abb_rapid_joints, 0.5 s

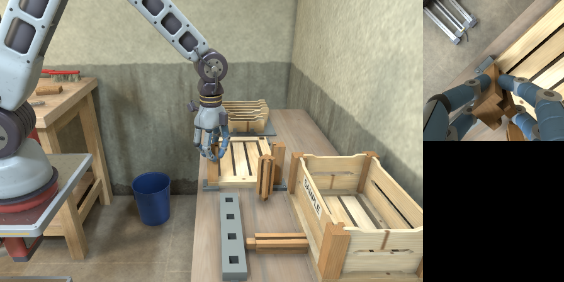R joints -12 27 112 -1 41 -35, 791 107 105, 1 0 -100, 67 74 0, 7, tips 19 -10 146, 18 13 146, -18 13 147, -18 -12 147. Torso joints 377. Base. Camera 798 -627 522, -1 89 -46, 100 0 -1
MoveAbsJ [-12.3,26.7,111.5,-0.5,41.5,-35.2], vmax, fine, tool0;
g_MoveTo 6.9;
Set_thumb [19.3,-9.7,146.0];
Set_index [18.4,13.1,146.2];
Set_middle [-18.4,13.0,146.5];
Set_ring [-18.4,-12.0,146.6];
Set_torso [377.3];
Set_base [0.0,0.0,0.0];

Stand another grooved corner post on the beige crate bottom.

g_MoveTo 21.4;
Set_thumb [18.5,-20.1,146.0];
Set_index [18.4,21.5,146.1];
Set_middle [-18.4,21.5,146.4];
Set_ring [-18.4,-20.5,146.5];
